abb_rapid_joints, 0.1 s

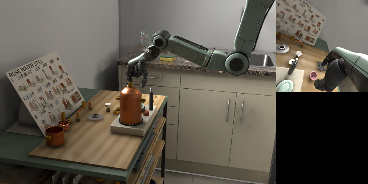R joints 5 5 104 -13 -72 20, 609 -75 998, 3 -1 -100, 90 -43 3, 35, tips 19 19 148, 20 93 150, 8 53 89, -13 49 80. Torso joints 838. Base. Camera 222 1445 1504, 23 -91 -33, -97 -24 1
MoveAbsJ [5.4,4.6,104.3,-12.8,-72.4,20.1], vmax, fine, tool0;
g_MoveTo 35.4;
Set_thumb [19.0,18.6,148.4];
Set_index [19.6,93.5,149.7];
Set_middle [7.7,52.6,89.4];
Set_ring [-13.4,48.6,79.7];
Set_torso [837.6];
Set_base [0.0,0.0,0.0];

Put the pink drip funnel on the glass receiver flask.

MoveAbsJ [6.6,5.6,97.1,-13.0,-66.1,20.2], vmax, fine, tool0;
Set_thumb [19.1,18.3,148.4];
Set_index [19.0,93.2,149.6];
Set_middle [7.7,52.6,89.5];
Set_ring [-13.4,48.6,79.8];
Set_base [-0.1,0.0,0.0];
